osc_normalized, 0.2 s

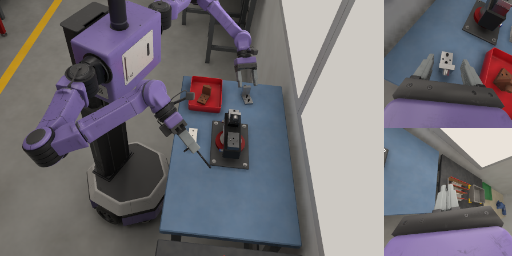R 522 -277 1166, 81 -13 -57, 43 -54 73, 4. L 492 344 934, 50 -58 -64, -75 -66 0, 66. Base. Camera 761 -841 1980, -26 59 -76, 87 48 7

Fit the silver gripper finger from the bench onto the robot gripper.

[0.000, 0.000, 0.000, 0.000, 0.000, 0.000, 0.99, 0.000, 0.000, -0.090, 0.000, 0.000, 0.000, -0.40, 0.000, 0.000, 0.000]
